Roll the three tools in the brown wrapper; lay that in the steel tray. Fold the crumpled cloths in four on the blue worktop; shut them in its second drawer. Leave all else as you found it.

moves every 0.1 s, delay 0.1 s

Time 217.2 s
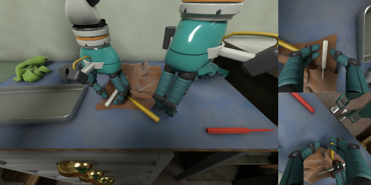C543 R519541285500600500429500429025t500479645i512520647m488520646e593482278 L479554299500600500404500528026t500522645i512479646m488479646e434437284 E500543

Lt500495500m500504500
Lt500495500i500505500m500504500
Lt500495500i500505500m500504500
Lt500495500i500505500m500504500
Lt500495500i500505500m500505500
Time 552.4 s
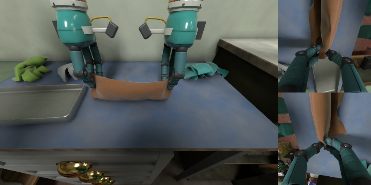C543 R521541303500599483500517599000t500490646i512507648m488505647e589479281 L468542303500599483499483401000t500508646i512491647m488493647e416441281 E500543

hold
hold
hold
hold
hold
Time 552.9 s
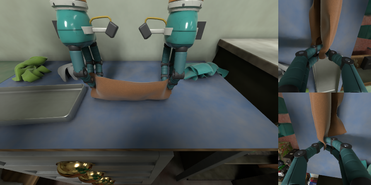C543 R521541303500599483500517599000t500490646i512507648m488505647e589479281 L468542303500599483499483401000t500508646i512491647m488493647e416441281 E500543

hold
hold
hold
hold
hold
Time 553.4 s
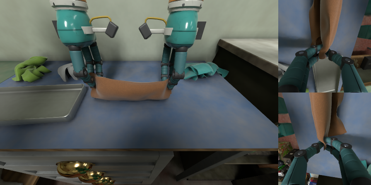C543 R521541303500599483500517599000t500490646i512507648m488505647e589479281 L468542303500599483499483401000t500508646i512491647m488493647e416441281 E500543

hold
hold
hold
hold
hold
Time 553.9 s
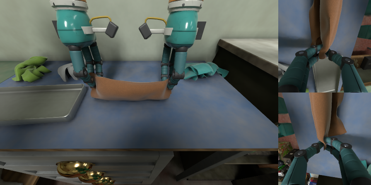C543 R521541303500599483500517599000t500490646i512507648m488505647e589479281 L468542303500599483499483401000t500508646i512491647m488493647e416441281 E500543

hold
R500500501499500500500
R500500502498500500500 L500501502498500500500
R500501505496500500500 L500501504496500500500
R500502508493500500500 L500502508493500500500
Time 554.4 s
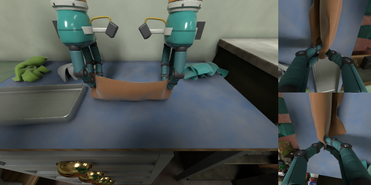C543 R521541303500598481500519598000t500490646i512507648m488505647e587480282 L468542303500598481499481402000t500508646i512491647m488493647e417442282 E500543

R500503510491500500500 L499503511491500501500
R500504511490500500500 L499504511490500501500
R500504512490500499500 L500504511490500500500
R500504511491500499500 L500505511491500500500
R500505510492500500500 L500506510492500500500
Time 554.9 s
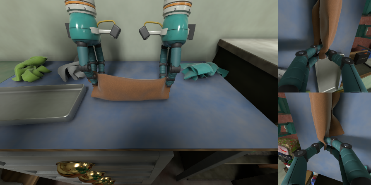C543 R521543308500593464500536593000t500490646i512507648m488505647e578482284 L468544308500594465500465406000t500508646i512491647m488493647e422452285 E500543

R500507509493500500500 L500507509493500500500
R500508509494500500500 L500507509493500500500
R500508509494500500500 L500507508493500500500
R501508508494500499500 L500508508494500500500
R500508507495500499500 L500509507495500500500
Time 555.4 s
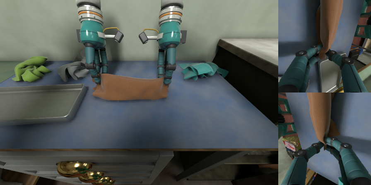C543 R521546313500588453500547588000t500490646i512506648m488505647e570484285 L468547313500588453500453412000t500508646i512492647m488493647e428461287 E500543

R500508506497500500500 L500509506496500500500
R500507504498500500500 L500507504
R500505503 L500505502499500501500
R500502502499499500500 L500503501
R500501500
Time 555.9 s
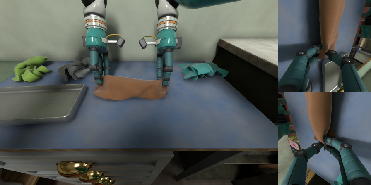C543 R521550315500585448500552585000t500490646i512506648m488505647e561486285 L468551315499585447500447415000t500508646i512492647m488493647e435469288 E500543

R500501500500500500500
hold
R500500500
hold
hold
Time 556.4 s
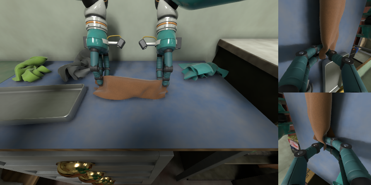C543 R521550315500585447500553585000t500490646i512506648m488505647e561486285 L468551315499585447500447415000t500508646i512492647m488493647e435469288 E500543

hold
hold
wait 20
R500501502 L500501502
R500502505501500500500 L500502505501500500500
R500502506502500500500 L500503506
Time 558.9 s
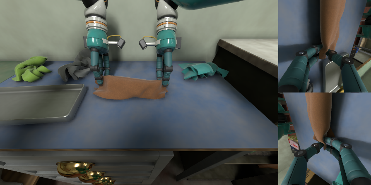C543 R521550316500585447500553585000t500490646i512506648m488505647e561486285 L468551316499585448500448415000t500508646i512492647m488493647e435469288 E500543

R500502505502500500500 L500502505502500500500
R500503505502500500500 L500502505502500500500
R500503505 L499502505502500500500
L500502503
L500501502
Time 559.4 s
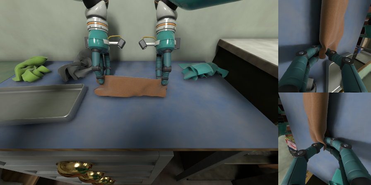C543 R521552319500587450500550587000t500490646i512506648m488505647e558486285 L468552319499587450500450413000t500508646i512492647m488493647e436470288 E500543

R500500501
hold
hold
R500499501501500500500 L500500501501500500500m500516492
R501499502t500513493i500490494m500492495 L500499502t500488493i500509495m500508495e500494500
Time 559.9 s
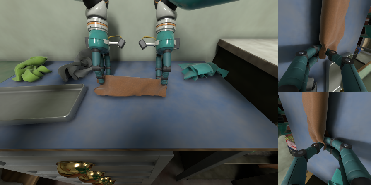C543 R521551319500587450500550587000t500490646i512506648m488505647e558486285 L468553319499587450500450413000t500508646i512492647m488493647e437470288 E500543

R501499502502500500500t500497498i500506498m500507498 L499499502502500500500t500504498i500495498m500494498e500494500
R500499502t500486500i500516499m500517500 L500499502t500516500i500486500m500484500e499496500
R500498502502500500500t500484501i500518499m500519500 L500498502502500500500t500518500i500484500m500483500e498497500
R500500501i500514500 L500500501t500514501i500488501e498498500
R500498502502500500500t500495500i500506500m500506500 L499498502502500500500t500505500i500495500m500495500
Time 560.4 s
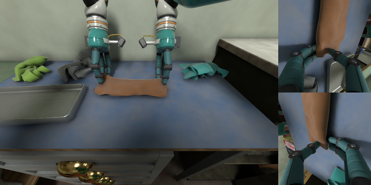C543 R521551320500588453500547588027t500477646i512521646m488521647e560485286 L468552320499588453500453412027t500523645i512479646m488479646e436468288 E500543

R500498501t500499500 L500499502
R500498501501500500500 L500498502501500500500
R500499502501500500500 L500498502502500500500
R501499502502500500500
R501499502 L500499501501500500500
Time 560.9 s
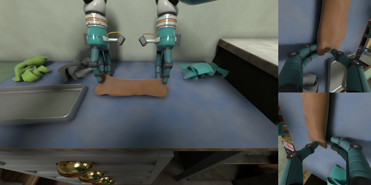C543 R521550321500589455500545589033t500475646i512524646m488524647e561484286 L468551321499590456500456410032t500525645i512476646m488476646e435467288 E500543

R500499501501500500500 L500499501
hold
hold
hold
R500497500501500500500t500492500i500508500m500508500 L500497500502500500500t500509500i500491500m500491500
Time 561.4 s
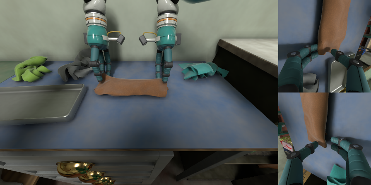C543 R521550321500590456500544590033t500475646i512524646m488524647e562484286 L468551321499590456500456410032t500525645i512476646m488476646e435466288 E500543

R500494501503500500500t500483500i500517500m500517500 L500494501504500499500t500517500i500482500m500483500
R500489501505500500500t500482500i500518500m500518500 L500489501505500499500t500518500i500482500m500482500
R500487501507500500500e517488501 L500486501506500500500
R500486500507500500500 L500486500507500500500
R500488497507500500500 L500488498508500500500
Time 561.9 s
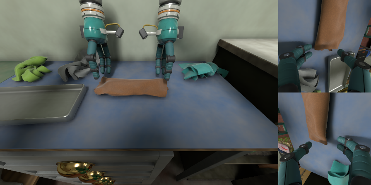C543 R521545322500594465500535594069t500456646i512542647m488542647e567481286 L468546322500593464499464407069t500544645i512458647m488458647e431460288 E500543

R500492494509500501500 L499491494509500500500
R500493491511500501500 L500492491511500500500
R499495487512500500500 L500494488512500500500e485472492
R498497485512500500500 L501497486512500500500
R499498484512500500500 L500498485512500500500
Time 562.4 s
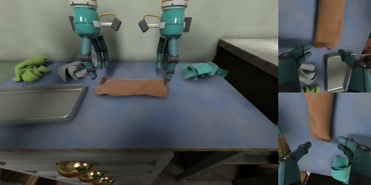C543 R521541318500599483500517599071t500455646i512544646m488543647e580477284 L468542318499599483499483401071t500545645i512457646m488457646e422447284 E500543

R499498484511500501500 L500498485512500500500
R499499487509500501500 L501498488509500500500
R499500491506500500500 L501499491506500500500
R499500496
hold
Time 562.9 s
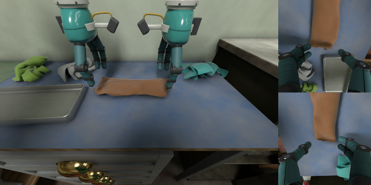C543 R520540312500600500500500600071t500455646i512544646m488543647e588476282 L468541312499600500499500400071t500545645i512457646m488456646e418437281 E500543

hold
hold
R500502500t500496500i500504500m500504500 L500502501t500504500i500496500m500496500
R500504500t500492500i500508500m500508500 L501504502t500512500i500487500m500488500
R499508500t500493500i500507500m500507500 L501507504i500488500m500488500
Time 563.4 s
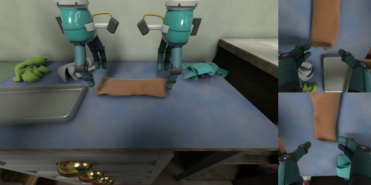C543 R520541312500600500500500600075t500453646i512545647m488545647e588476282 L468542312499600500500500400076t500547645i512454647m488454647e418437280 E500543

R498510501 L501509505m500492500
R499511500 L501510504
R499510500 L501510504
R499510500 L501511503
R500511501 L501511502e505505503
